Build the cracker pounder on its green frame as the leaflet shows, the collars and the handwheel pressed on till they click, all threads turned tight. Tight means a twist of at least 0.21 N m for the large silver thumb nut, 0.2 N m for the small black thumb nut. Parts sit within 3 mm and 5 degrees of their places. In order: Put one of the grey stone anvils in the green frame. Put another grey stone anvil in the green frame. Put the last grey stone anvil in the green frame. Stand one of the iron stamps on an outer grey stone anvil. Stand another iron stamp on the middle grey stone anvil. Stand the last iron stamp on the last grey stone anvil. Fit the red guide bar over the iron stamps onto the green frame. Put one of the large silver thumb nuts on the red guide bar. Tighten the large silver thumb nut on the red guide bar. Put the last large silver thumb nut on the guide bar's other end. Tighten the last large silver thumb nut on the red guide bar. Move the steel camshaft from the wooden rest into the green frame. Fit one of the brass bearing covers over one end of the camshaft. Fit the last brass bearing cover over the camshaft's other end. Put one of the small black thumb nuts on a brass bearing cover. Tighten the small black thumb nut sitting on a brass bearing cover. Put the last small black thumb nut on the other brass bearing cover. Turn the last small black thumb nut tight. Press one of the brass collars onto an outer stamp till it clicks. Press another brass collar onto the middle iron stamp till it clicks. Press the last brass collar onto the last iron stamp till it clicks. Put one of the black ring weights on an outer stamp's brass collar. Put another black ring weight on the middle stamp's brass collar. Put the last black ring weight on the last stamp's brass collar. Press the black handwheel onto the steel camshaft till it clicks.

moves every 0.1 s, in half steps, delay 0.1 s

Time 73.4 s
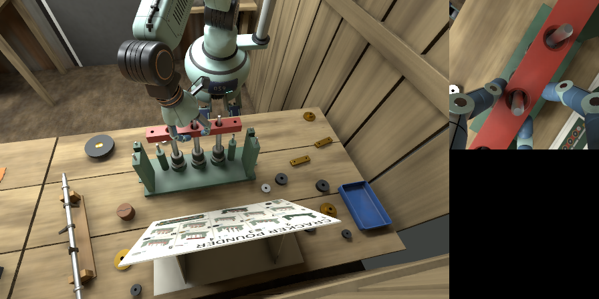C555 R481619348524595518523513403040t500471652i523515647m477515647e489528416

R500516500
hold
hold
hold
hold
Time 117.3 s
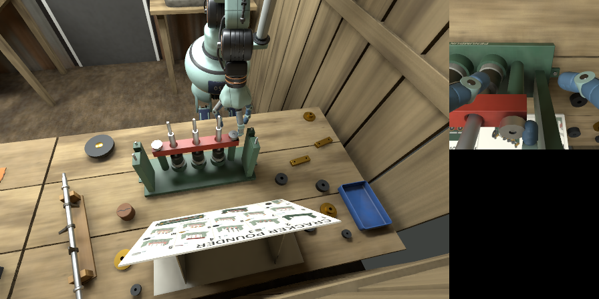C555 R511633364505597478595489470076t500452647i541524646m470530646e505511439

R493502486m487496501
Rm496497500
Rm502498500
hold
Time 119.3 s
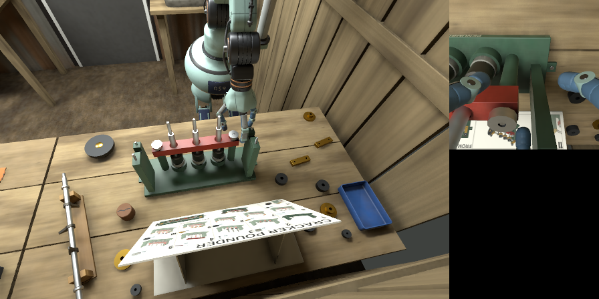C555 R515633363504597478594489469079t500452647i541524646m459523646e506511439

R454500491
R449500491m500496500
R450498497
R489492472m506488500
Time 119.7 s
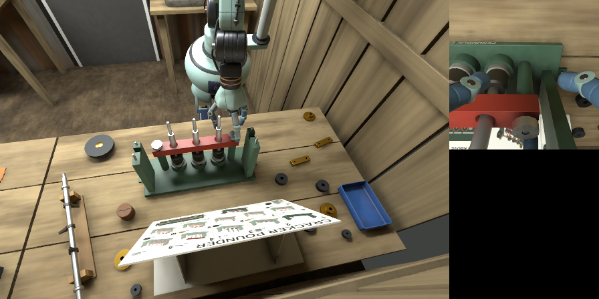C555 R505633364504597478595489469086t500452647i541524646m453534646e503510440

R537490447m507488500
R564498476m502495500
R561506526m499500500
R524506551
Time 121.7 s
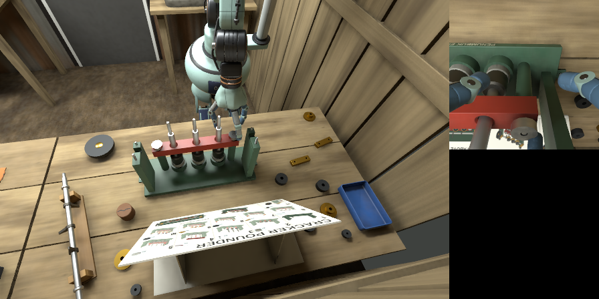C555 R506633365505597478595489470088t500452647i541524646m459546645e503510440

R513494454m504472501
R529498468m503482500
R528504498m500497500
R515502508m499503500
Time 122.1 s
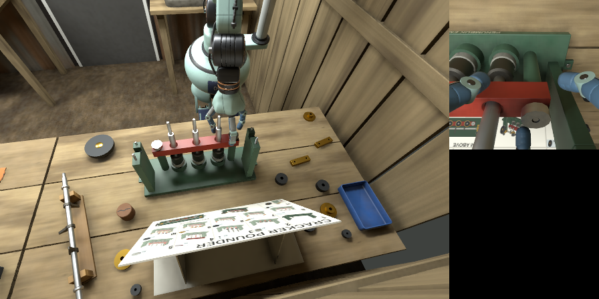C555 R507633359504598478594489469078t500452647i541524646m460520646e504512436

R504500505m499505500
hold
hold
Rt500505500i496498500m504498500
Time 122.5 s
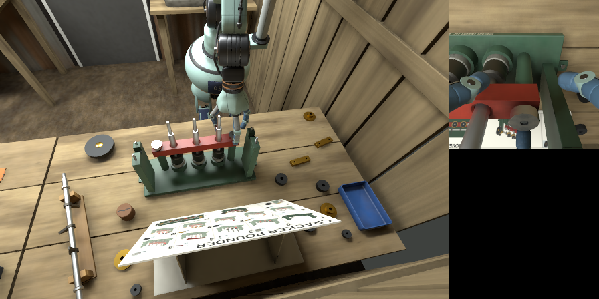C555 R509633360504597478594489469079t500452647i541524646m459523646e505512437

R500500500502502499500
R501494497512500503500t500505500i496498500m504498500
R503488492522498505500t500505500i496498500m504498500
R505486478528500507500t500505500i496498500m504498500
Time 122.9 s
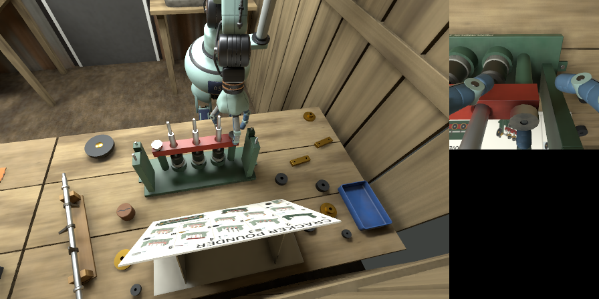C555 R510632360503599484594492468070t500458647i537522646m463522646e505513434

R503486470527500505500t500505500i496498500m504498500
R502494477517500503500t500505500i496498500m504498500
R503502488507500501500t500505500i496497500m504498500
Rt500505500i496497500m504498500
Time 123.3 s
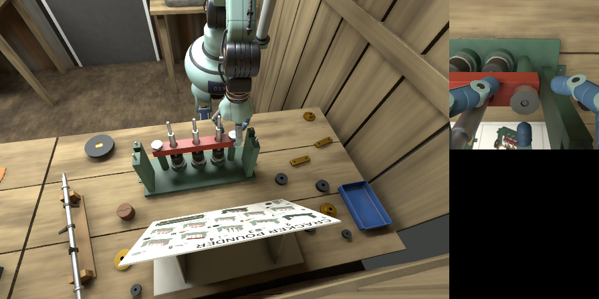C555 R510630355500600499595500467060t500463647i534520646m467519646e506517428

Rt500505500i496498500m504498500
Rt500505500i496498500m504498500
Rt500505500i496498500m504498500
Rt500505500i496498500m504497500
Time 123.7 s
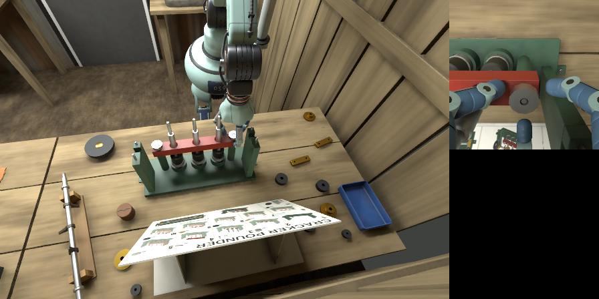C555 R510630355500600500595500467047t500471647i528517646m472517646e506518427

Rt500505500i496498500m504497500
Rt500505500i496498500m504498500
Rt500505500i496498500m504498500
Rt500505500i496498500m504498500
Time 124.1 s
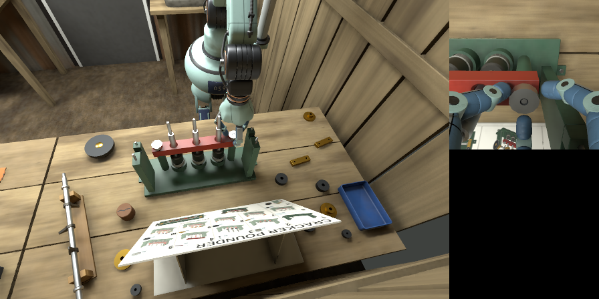C555 R510630355500600500595500467037t500476647i524514646m476514646e506518427

Rt500500499i496498500m504498500
Rt500499499i496497500m504498500
Ri496497500m504498500
Ri501500500m504497500
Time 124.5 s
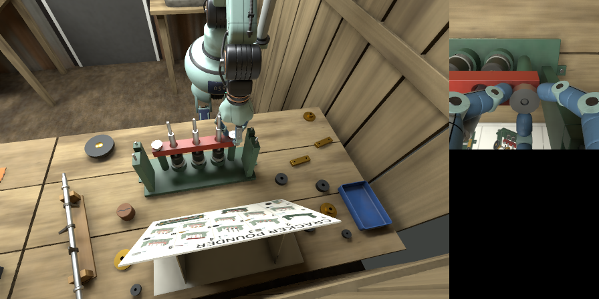C555 R510630355500600500595500467030t500477647i520512646m481512646e506518427

Rm504497500
Rt500506498i492495497m506496497
Rt500515493i479488489m518489489
Rt500519491i475486486m523487485
Rt500521489i473485482m526486482
R498500501500506500500
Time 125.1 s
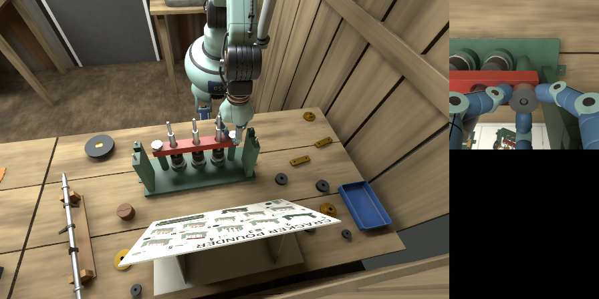C555 R510630355500600500595500467024t500479646i518510646m484509646e506518427

R498498501500514500500t500520490m525486483
R501498502500524500500t500523488i470483479m528484480
R502498504500532500500t500525486i466481475m531482476
R503498505500534500500t500528483i463481471m532480472
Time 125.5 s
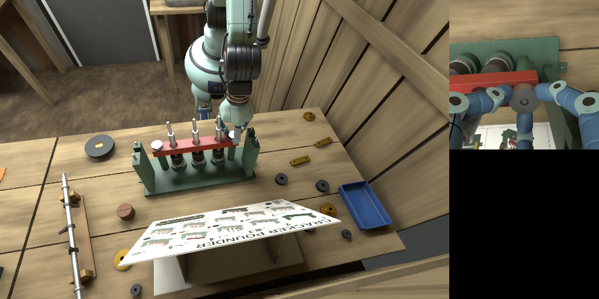C555 R510631355500600500591500458024t500479645i519509646m485510645e506518427

R503498505500534500500i462482471m531479473
R503498507500526500500t500528484
R505498506500518500500
R501500502500492500500
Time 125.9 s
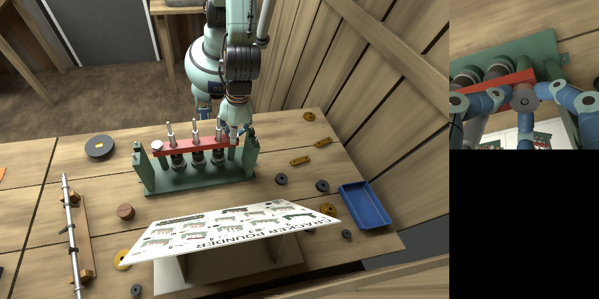C555 R510631355500600500579500438023t500479645i520508646m486510645e506518427

Ri461483471m530478473
hold
hold
hold
R501498502500508500500
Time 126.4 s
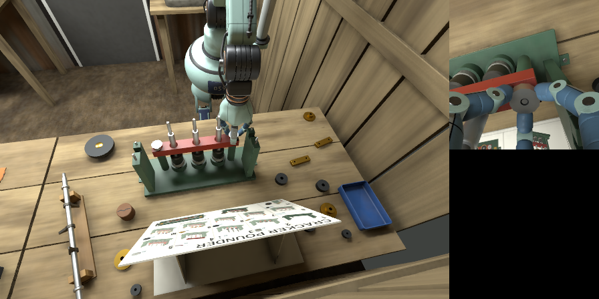C555 R510631355500600500582500443023t500480645i519509646m486509645e506518427

R502498504500514500500
R504500503500516500500
R504500503500514500500i461484471m530478474
R504498503500510500500
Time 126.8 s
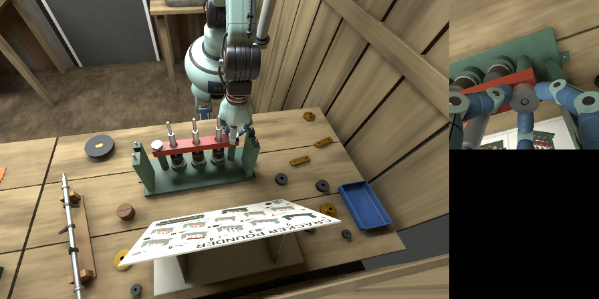C555 R510631355500600500578500437023t500479645i520509646m486510645e506518427

hold
hold
Rt500522489i467488480m524483482
R502494504t500508497i488496495m509493495
R498480505t500499500i501500500m499500500
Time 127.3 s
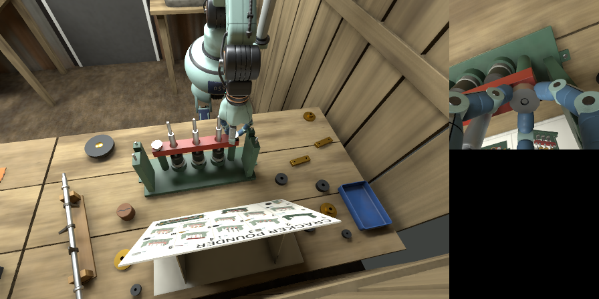C555 R510631355500600500576500434024t500479645i520509646m486510645e506518427

R494458505t500497500i502501500m497501500
R485426505t500495499i503502499m497502499
R472408502500504500500t500492500i507505500m489505500
R458404491500514500500t500493501i506505500m489505501
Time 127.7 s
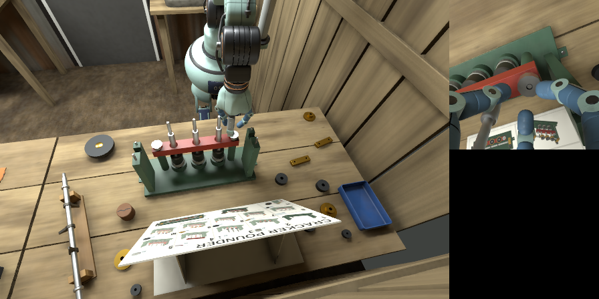C555 R507616356500600499574499433035t500473645i524511646m481513645e504513434

R448410483500526500500m492503501
R438430472500540500500t500497501i502503501
R430448465499550498500
R423468464499554498500i500501500m499500500
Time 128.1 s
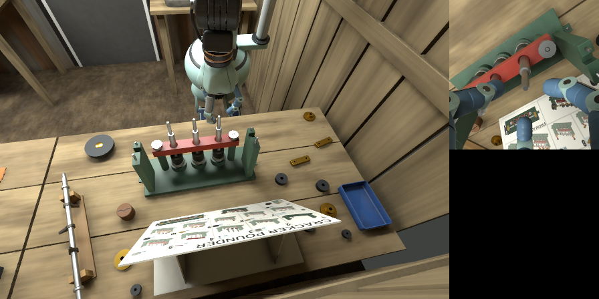C555 R495601351500600499557499418047t500469646i528515647m474516646e502512436

R420476467499556498500
R416484472499558498500
R415488476499556498500
R414492477499550498500
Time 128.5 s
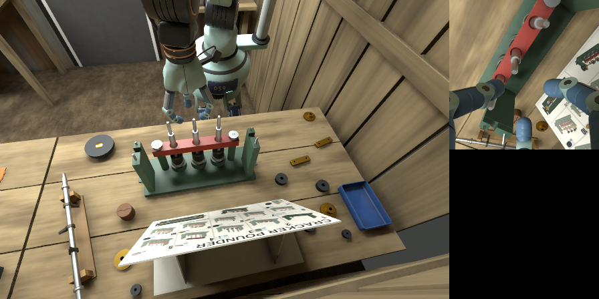C555 R475596344502600497512497401047t500468646i528516646m473516646e494517429

R419494479497542499500
R437496484498530501500
R455496490500516500500
R478498495500506500500
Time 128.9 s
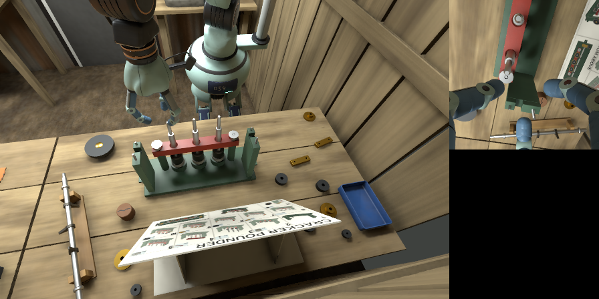C555 R462595341502600496490497401047t500468646i528516646m473516646e489520425

hold
hold
hold
hold
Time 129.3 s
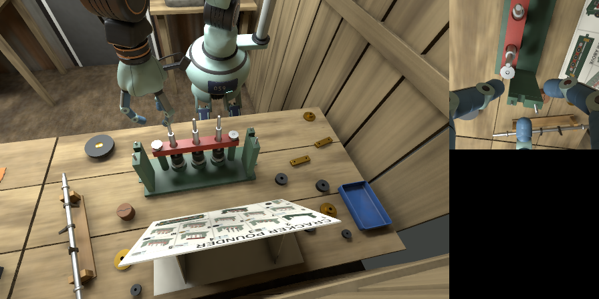C555 R460595340502600496488497401047t500468646i528516646m473516646e488521424

B505496500
B514488501
B523480502
B529474503
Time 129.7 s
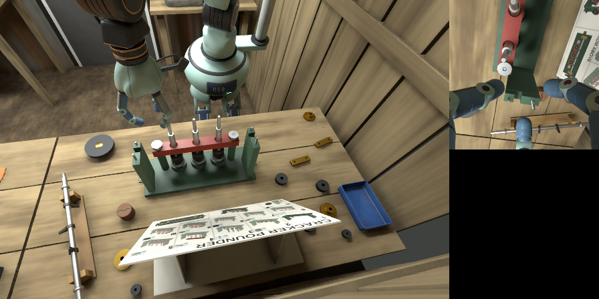C555 R457594334502600496488496401047t500468646i528516646m473516646e484521418

B534470503
B536469503
B535470503
B531474502
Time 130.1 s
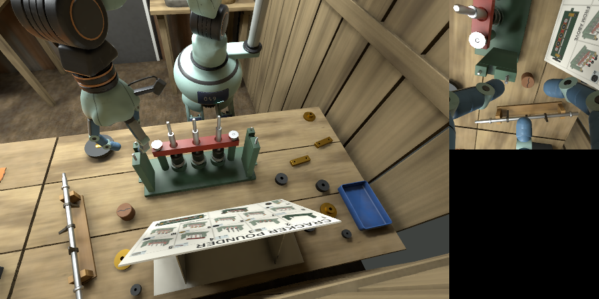C555 R449595318502600496489496401047t500468646i528516646m473516646e477521405

B524479502
B516486501
hold
hold
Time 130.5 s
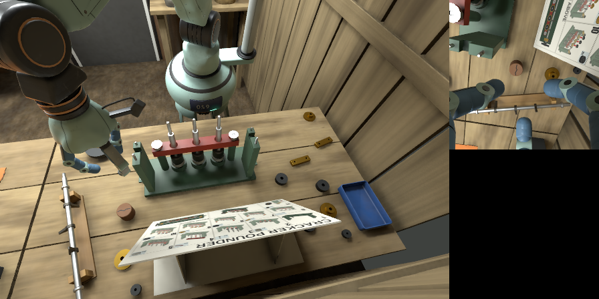C555 R443595307502600497490497401047t500468646i528516646m473516646e470521392

hold
hold
hold
hold
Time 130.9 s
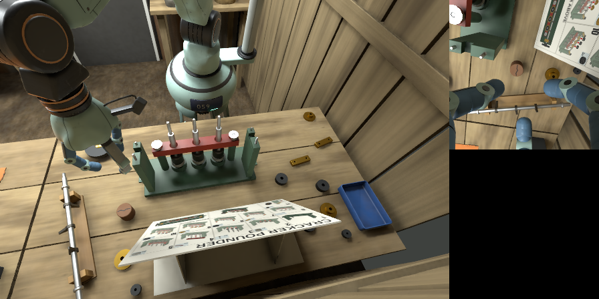C555 R444595308502600496490496401047t500468646i528516646m473516646e470521392

hold
R485514496500504500500
R467532487500512500500
R446552479499524498500
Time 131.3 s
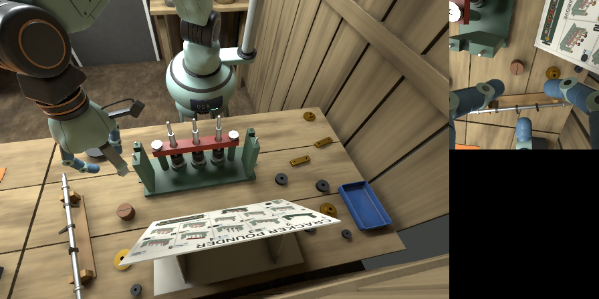C555 R441598307502600496486497401047t500468646i528516646m473516646e468523390

R428566475499534498500
R420576472499544498500
R420576472498548496500
R421574474498552496500
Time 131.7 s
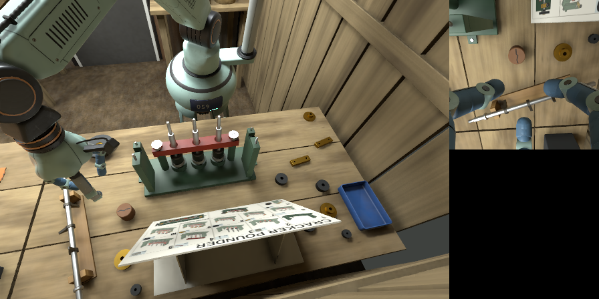C555 R426611301503600496460497408047t500468646i528516646m473516646e461531383

R423574473498554496500
R419578470498554496500
R419578470498550496500
R422576471499544498500
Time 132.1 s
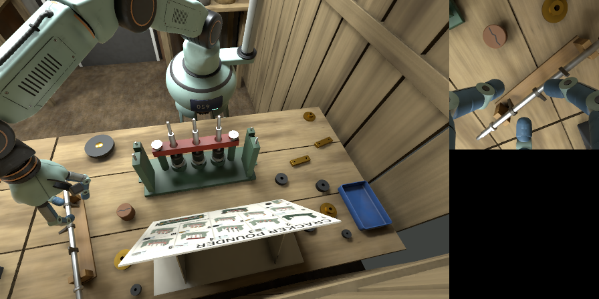C555 R407630294504600494424499434047t500468646i528516646m473516646e446552373

R427574473499540498500
R444564480497528499500
R465546488497516499500
R486524493
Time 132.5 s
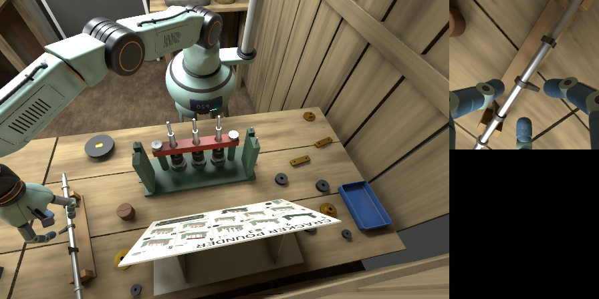C555 R395643291504600493413500451047t500468646i528516646m473516646e439570369

hold
hold
hold
R497512499
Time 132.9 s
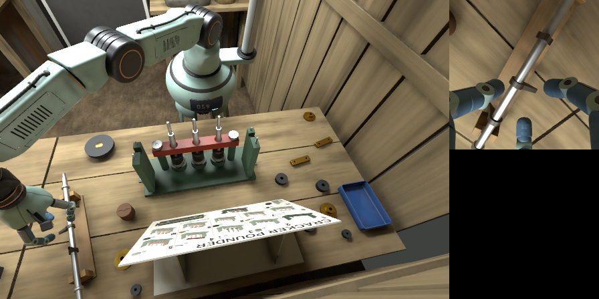C555 R394645290504600492412500453047t500468646i528516646m473516646e437574369

R498528501501502502500
R498542501
R498546501
R498542501
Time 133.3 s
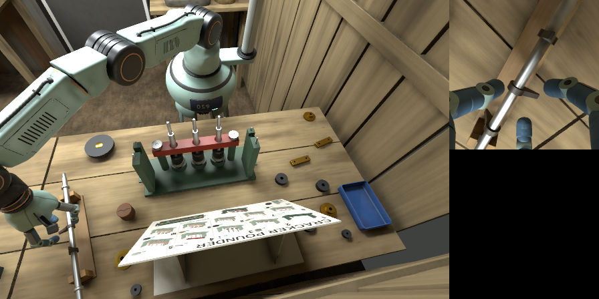C555 R394651290503600493411500454047t500468646i528516646m473516646e437576368

R500534500
R502520499
hold
hold
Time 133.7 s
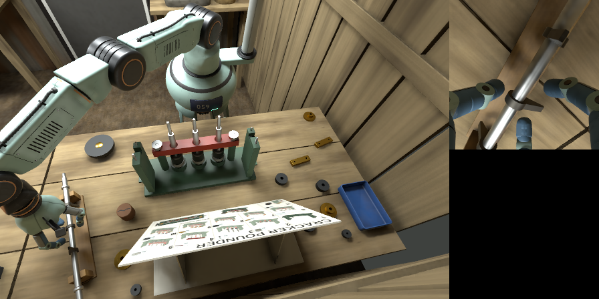C555 R394657290504600493411500454047t500468646i528516646m473516646e437580368

hold
Rt500505500i496498500m504498500
hold
Rt500505500i496498500
Rt500505500i496498500m503498500
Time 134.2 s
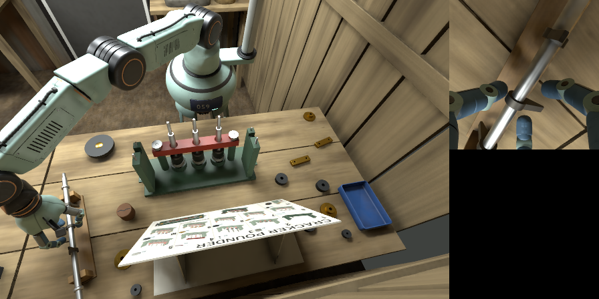C555 R394657290503600492411500454040t500472646i524514646m476514646e437580368

Rt500499500i496498500m503498500
Rt500499500i496498500m503498500
Ri496498500m504498500
Ri496498500m503498500
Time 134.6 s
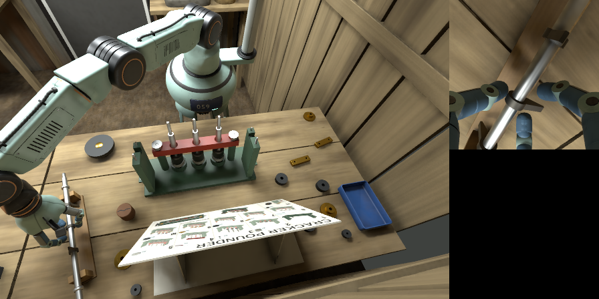C555 R394657290503600492411500454033t500472647i520512646m480512646e437580368

Ri496498500m504498500
Ri496497500m504498500
Ri496497500m504498500
Ri496497500m504498500
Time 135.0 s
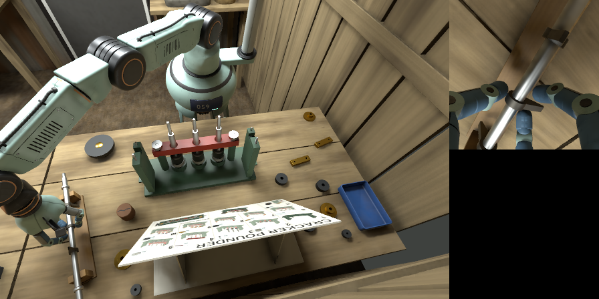C555 R394657290503600492411500454026t500472647i515509647m484509646e437580368

Ri496498500m504498500
Ri496498500m504498500
Ri496498500m504497500
Ri496497500m504497500
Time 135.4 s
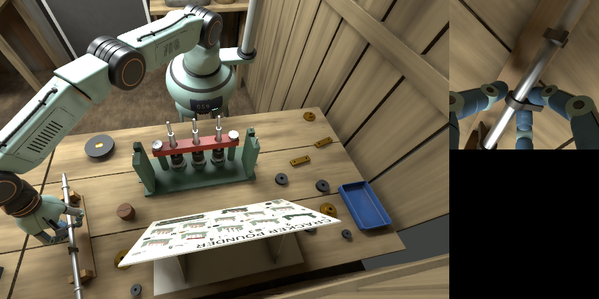C555 R394657290503600492411500454020t500472647i511506647m488507647e437580368

Ri495497500m500499500
Rt500506498i493496496m507496496
Rt500513496i486493490m514493491
Rt500512496i486493490m515493491
R498496501m513495492
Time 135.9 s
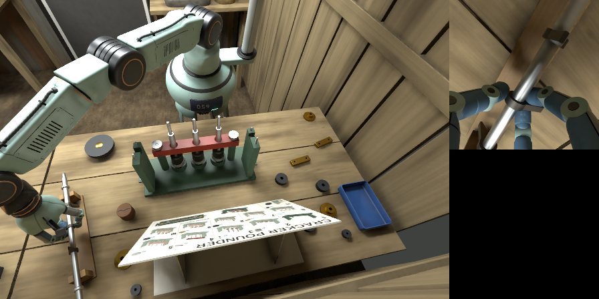C555 R394658290504600493411500454015t500475646i509504647m490504646e437580368

R498478501m513495493
R500458500t500511495i485492490m514494492
R500448500t500512495i483491489m516493491
R500450500t500514494i481490487m518492489
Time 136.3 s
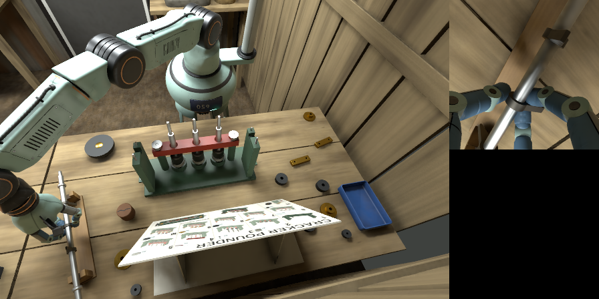C555 R394654290503600493411500454014t500476646i509504646m490504645e437578368

R501468502m519492489
R501486502m519493489
hold
R500496500
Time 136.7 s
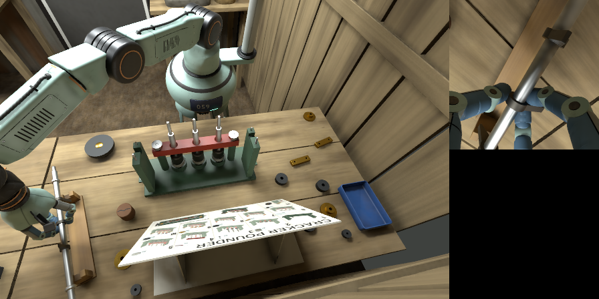C555 R394647290503600493411499454013t500476646i509504646m491504645e437575369

hold
hold
R504490505
R510480511
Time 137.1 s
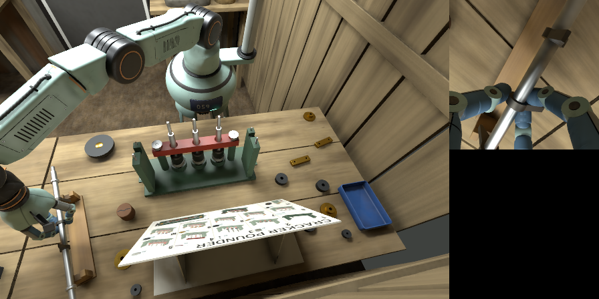C555 R394647290503600493411499454013t500476646i509504646m491504645e437575369

R520464524
R531448536
R543430548500498500500
R553422555502494499500
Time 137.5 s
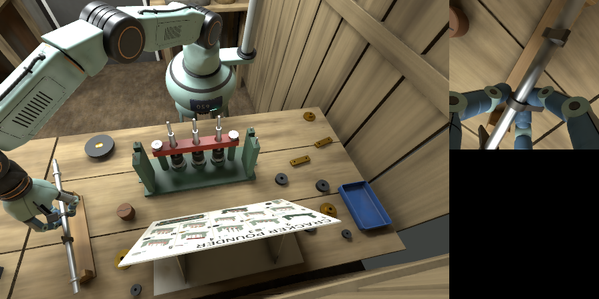C555 R398641295503600492411499454013t500477646i509504646m491504645e441560372

R561418557506484499500t500514494i481491487m519494489
R563420557511472499500
R563426552514462498500
R565432549516458497500
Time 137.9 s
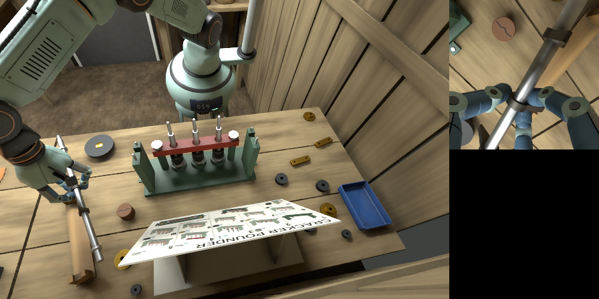C555 R412622308504600497420501440013t500477646i509505646m491505645e454534383

R569442542516458497500
R570450540516456497500
R574458538517454494500
R577464536518454491500
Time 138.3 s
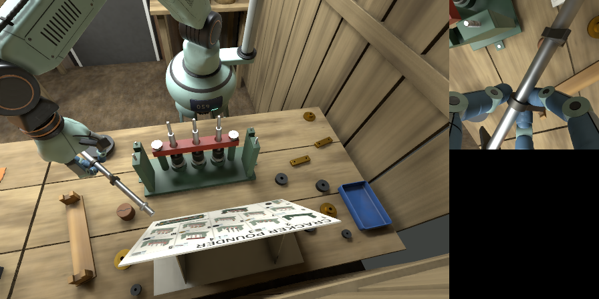C555 R425612317504600508439509421013t500478646i509505646m491505645e460527387

R581474535517454490500
R583480534517456490500
R587486534516456488500
R588492531515458486500
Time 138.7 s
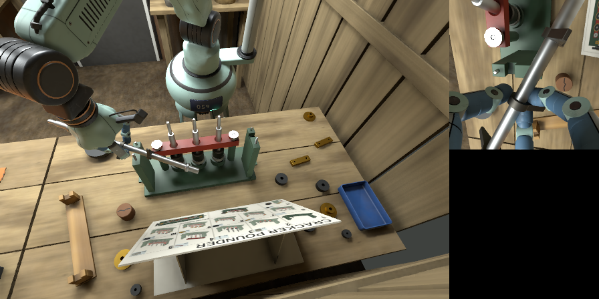C555 R444606326505597523474524406013t500478646i509505646m491506645e470521391

R593500533515458486500
R593508533514462487500i480491487m519494489
R592520531513468485500
R584532528511474486500
